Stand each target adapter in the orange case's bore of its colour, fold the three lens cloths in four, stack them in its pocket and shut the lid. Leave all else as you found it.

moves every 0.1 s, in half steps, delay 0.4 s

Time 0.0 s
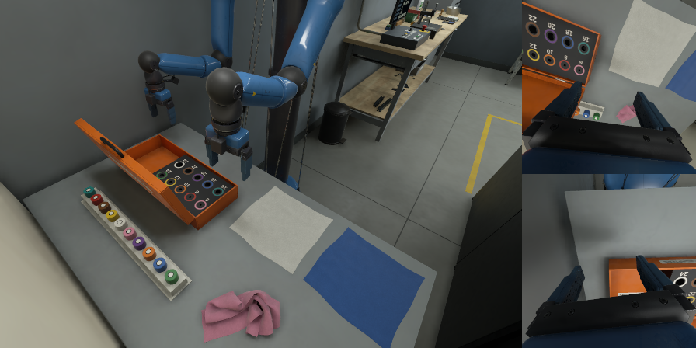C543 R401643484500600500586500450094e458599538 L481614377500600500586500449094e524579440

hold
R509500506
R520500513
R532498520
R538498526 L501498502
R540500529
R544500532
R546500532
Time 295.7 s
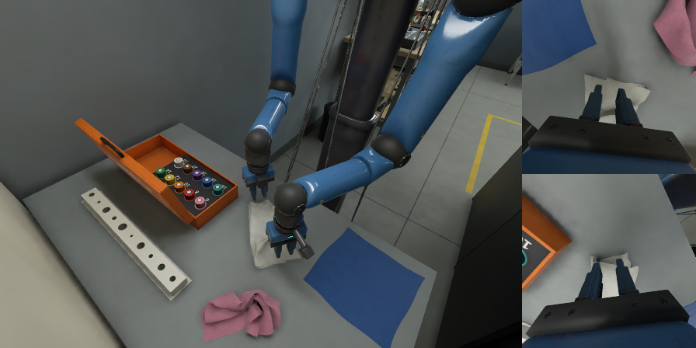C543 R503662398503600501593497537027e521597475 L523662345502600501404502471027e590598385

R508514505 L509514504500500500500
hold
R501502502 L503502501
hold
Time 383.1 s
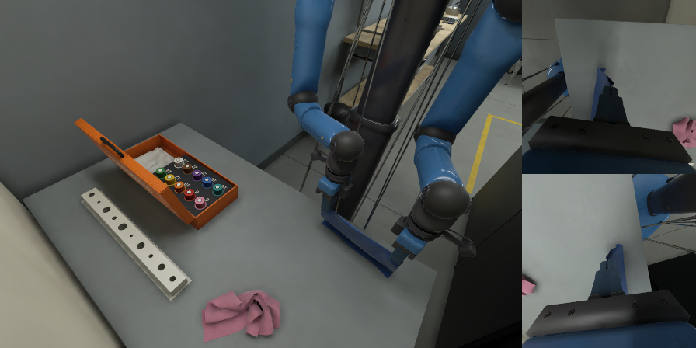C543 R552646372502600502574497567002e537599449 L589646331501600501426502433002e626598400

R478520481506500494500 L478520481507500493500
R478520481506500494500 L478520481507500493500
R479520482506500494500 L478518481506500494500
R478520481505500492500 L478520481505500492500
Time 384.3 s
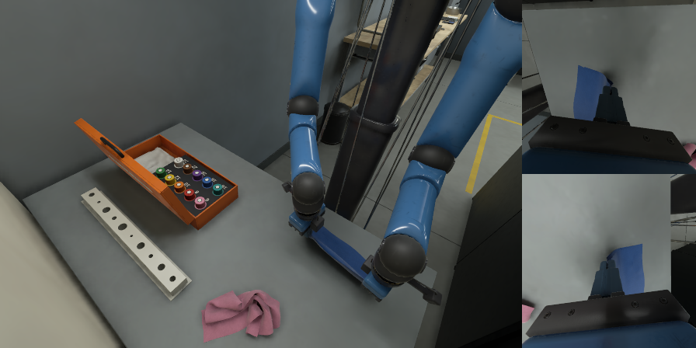C543 R537661358518597517572475565002e533594428 L574661317517597516428524435002e610597374

R481520481506500494500 L479520482506500494500
R481518481 L479518482504500495500
R480514484501500497500 L481514481502500496500
R484510486501500497500 L484510486
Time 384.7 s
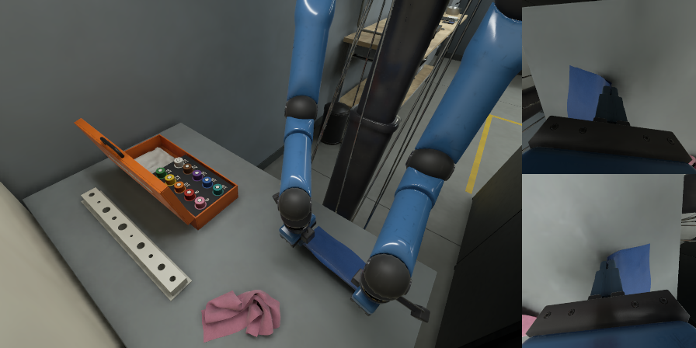C543 R532666354523595521570469564002e530591419 L569666313522595521429530436002e603595365

R485508488502500499500 L488508489502500499500
R491506494 L493504493
R495502496500500500522 L495502496500500500522
hold
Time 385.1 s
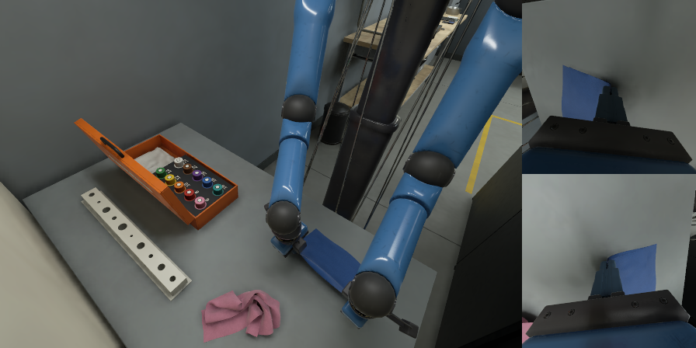C543 R529669350525594522569466564002e527587411 L566669309525594522430533437002e597591358

L500498500
hold
R500498500 L500498500
R499494498 L499494498
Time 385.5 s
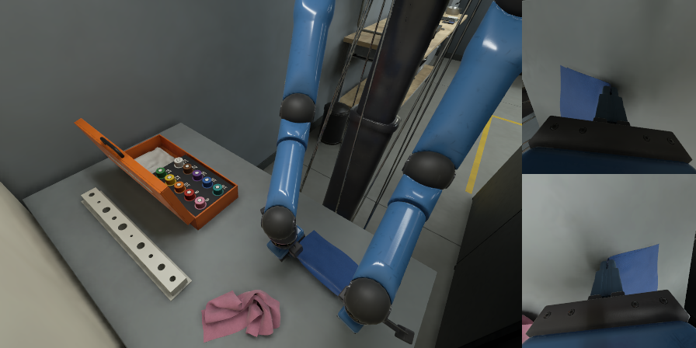C543 R527669349526594523569466563002e526585409 L564670308525594523430534437002e595590356

R498488497 L498490497
R495482496 L495484496
R495478496 L495478496
R494472494 L495472496
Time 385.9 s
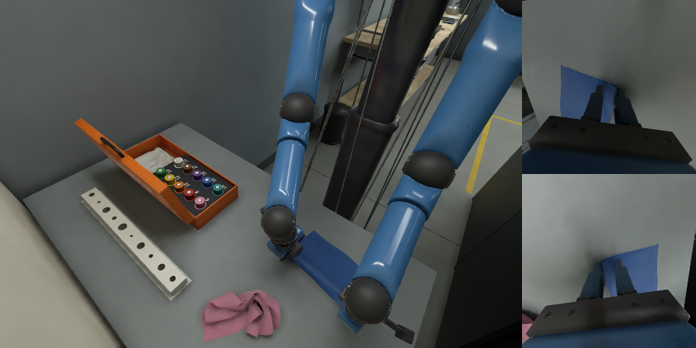C543 R527669349525594523569466563024e526585409 L564669308525594523430534437024e595590356

R494470494 L494470494
R494470494 L492470495
R492474495 L492472495
R495480496 L495478496
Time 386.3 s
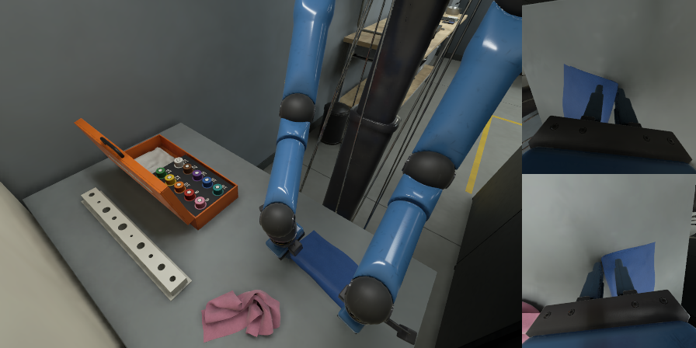C543 R526664348525594523569466563024e526585409 L563664307525594523430534437024e595590356

R496486498 L498484497
R499492498 L499492498
R500496500
hold
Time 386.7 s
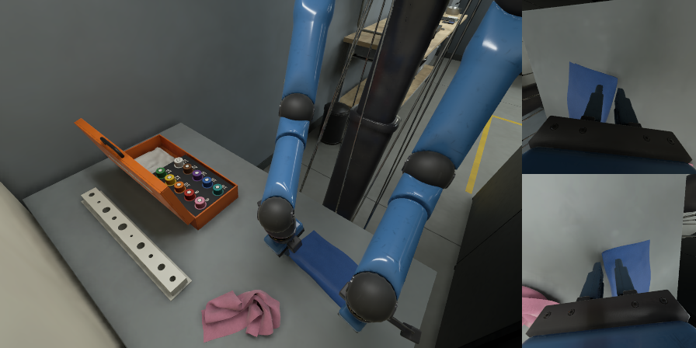C543 R525658347525594523569466563024e526585409 L562658306525594523430534437024e595589355

hold
R502500499500498500500 L502500503500496500500
R503500498498492501500 L504500507498492501500
R504498495497486502500 L509498514497486502500
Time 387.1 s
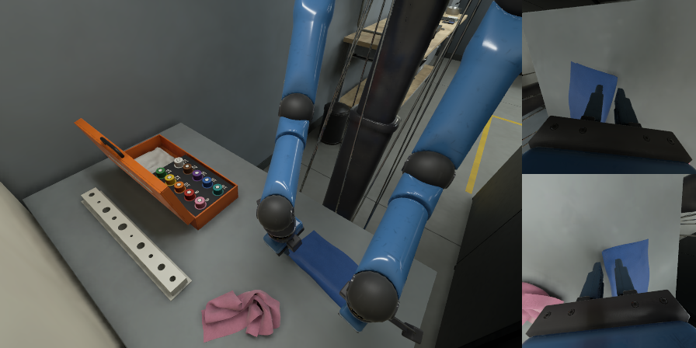C543 R524657346525594523569466563024e526585409 L562657306525594523430534437024e594589355

R507498493495480503503 L513498520495480503503
R511498491494474502500 L517498523494474502500
R511498491492470503500 L519498526492470503500
R511498491493470504500 L517498527492470503500
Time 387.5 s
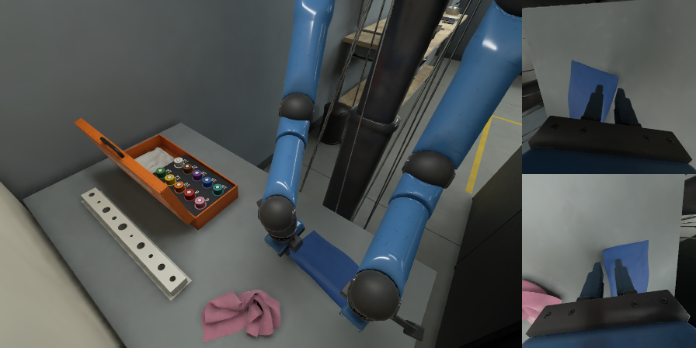C543 R525657346523594523566467568024e526585409 L562657307523595523434533432024e596591357

R512498490493470504500 L517498527492470503504
R511498488490470504500 L517498527493468504500
R510498489490470504500 L517500527493468504500
R510498489493470504500 L519500526492470503500
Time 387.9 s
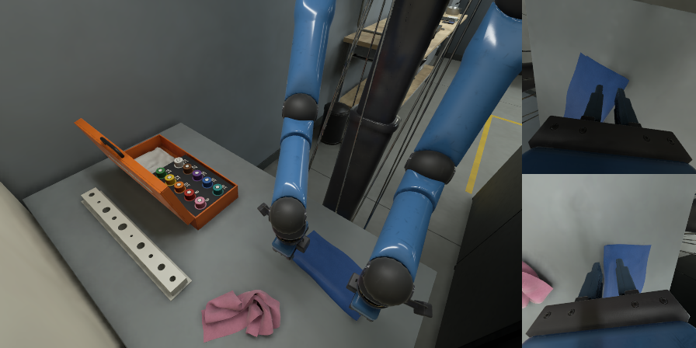C543 R527657344516596523550472582027e529585408 L566657312516596522450527418027e603594365

R511498488493470504504 L519498526492470503503
R511498488492470503500 L517498527493470504500
R511498488492470503505 L517498527493470504500
R511498488492470503500 L518498524492470503500
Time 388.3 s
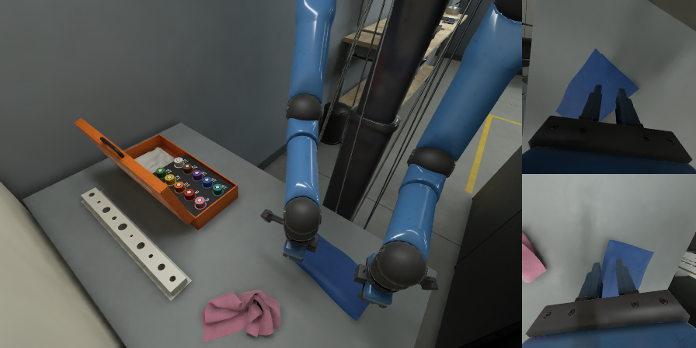C543 R529657341509598520530479593027e531585408 L570657318508598519470521407028e610597374

R511498488492470503500 L516500525494470502500
R513502487494470502500 L508504531494468502500
R516506488494468499500 L502506534494468499500
R517506489495468496500 L498508534494470499500
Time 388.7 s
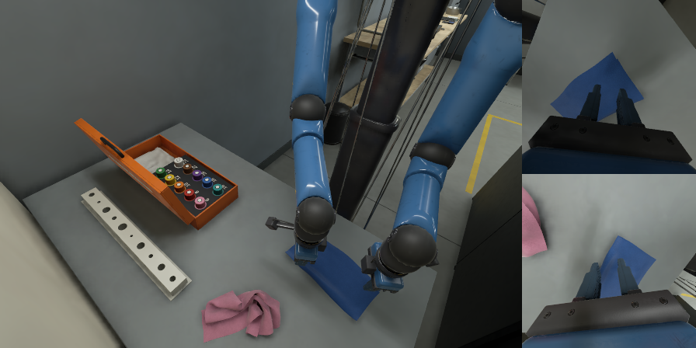C543 R532656338502599515508485598032e534585408 L574656324502599514493514401031e616599383

R517508489495470496500 L494510535494470499500
R517510489495470496500 L494510535494468499500
R519510488494470494500 L495508536496468498500
R519508488497470495500 L496508535496468498500
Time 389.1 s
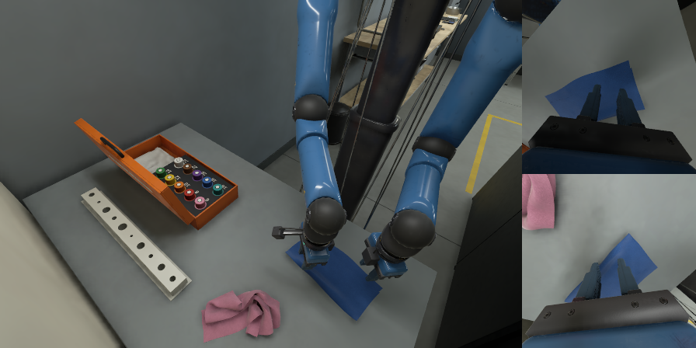C543 R536658335500599511481490598032e536585408 L575658332499600509519509402031e621599391

R517508489497468495500 L495510534494468499500
R517508489495468496500 L496510535494470499500
R519510488495470496500 L496510535496470498500
R520512490495472496500 L495514534496472498500
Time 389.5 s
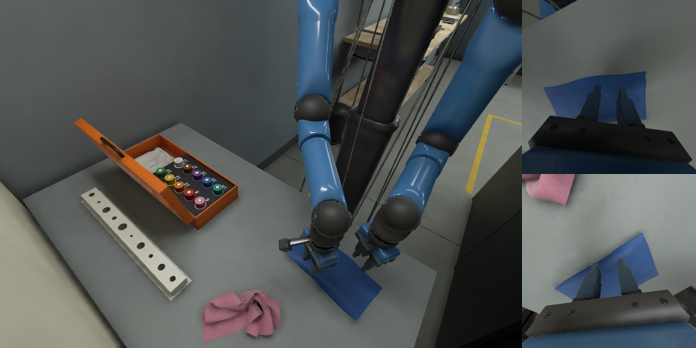C543 R539660333501600508461493592032e537584406 L574660339499600505540506409031e626598396

R518516491495474496500 L493520530497476499500
R516524492498482497500 L489528521497484499500
R515530493499492498500 L489534512498492501500
R510526496 L490528506
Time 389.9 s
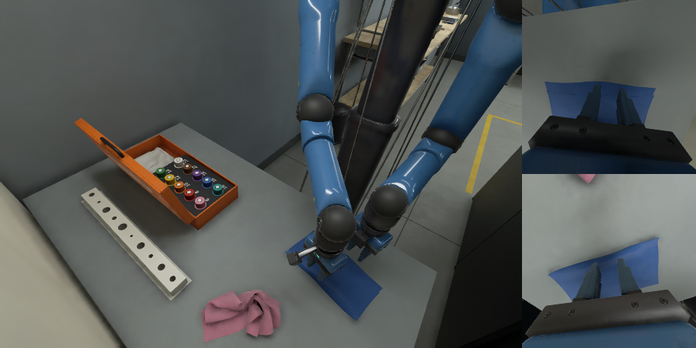C543 R543662331503600505441498580032e538583405 L573662346500600501560501420031e632597399

R506518498 L495518503
L497508502
R500500500
hold
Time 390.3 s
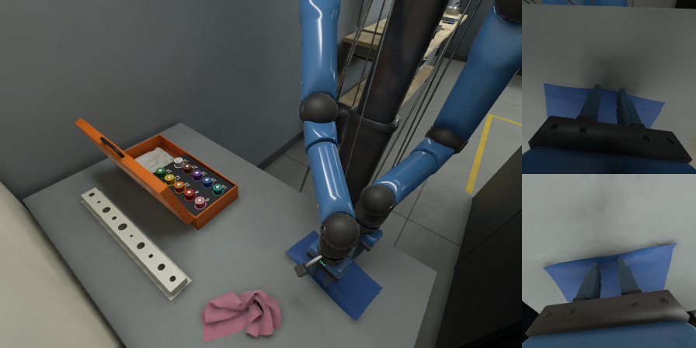C543 R546668329504600504434499575032e539580401 L570669350500600500566500425031e633597398

hold
R500502500
R500508500 L497506495
R499512498 L495510492
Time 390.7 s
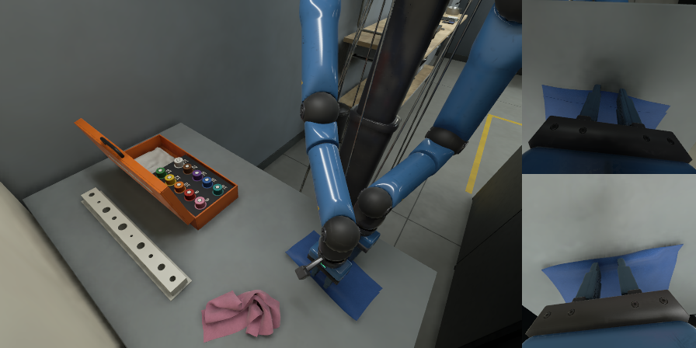C543 R547669329504600504434500575032e539580400 L570670350499600500566500425031e633597398

R499514498 L496512493
R499514498 L498512497
R500512500 L499508498
R501510502
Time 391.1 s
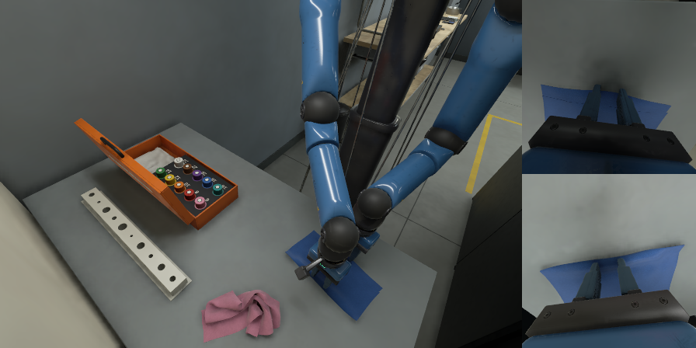C543 R546671329504600504434500575032e539579399 L569671349499600500566500425031e632597397

R499508503
R499506503502500499494 L500506500502500499495
hold
hold
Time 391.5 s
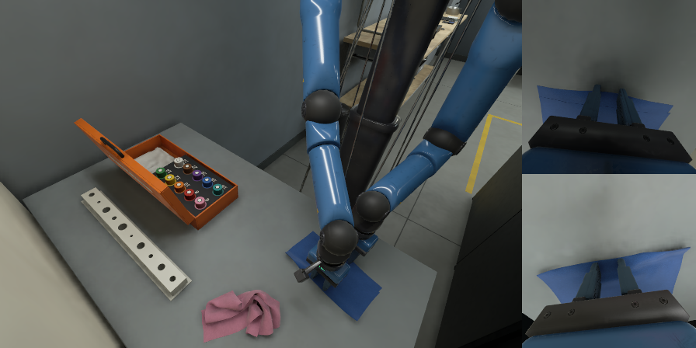C543 R546672329504600503434500575032e540577397 L569672349499600499566500425031e631597397

L501504502
hold
hold
R499506503502500499494 L502506499502500499495
